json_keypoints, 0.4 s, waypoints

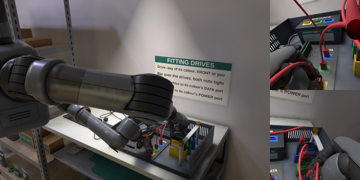R 608 -170 134, 5 30 -95, 96 -27 -3, 0, tips 14 41 122, 24 55 126, 6 46 121, -13 42 57. L 526 -102 37, 31 -19 -93, -56 -83 -1, 0, tips 16 -40 122, 24 -56 126, 6 -42 120, -14 -42 56. Base. Camera 10 -790 636, 51 79 -34, 83 -55 -3
{"right": {"points": [601.1, -206.7, 248.6, 598.0, -167.8, 134.7, 617.2, -173.2, 134.1], "thumb": [14.3, 40.7, 122.1], "index": [24.2, 55.1, 126.2], "middle": [5.6, 46.1, 120.6], "ring": [-13.5, 42.2, 56.9]}, "left": {"points": [489.2, -78.6, 148.4, 520.4, -110.2, 36.5, 531.6, -93.6, 36.7], "thumb": [15.7, -40.1, 122.4], "index": [24.2, -55.7, 126.4], "middle": [5.6, -42.5, 120.4], "ring": [-13.5, -42.4, 56.3]}, "base": [0.0, 0.0, 0.000]}

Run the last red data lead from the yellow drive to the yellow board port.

{"right": {"points": [597.6, -206.0, 229.1, 595.3, -166.9, 115.3, 614.5, -173.2, 114.5], "thumb": [22.7, 79.8, 98.4], "index": [22.2, 25.2, 111.2], "middle": [5.6, 34.2, 112.7], "ring": [-13.3, 41.8, 57.1]}, "left": {"points": [490.4, -77.9, 147.3, 521.5, -109.4, 35.3, 532.7, -92.9, 35.5], "thumb": [22.9, -79.0, 99.5], "index": [21.2, -24.8, 111.4], "middle": [5.6, -30.7, 111.8], "ring": [-13.3, -41.3, 57.5]}, "base": [0.1, 0.0, 0.001]}
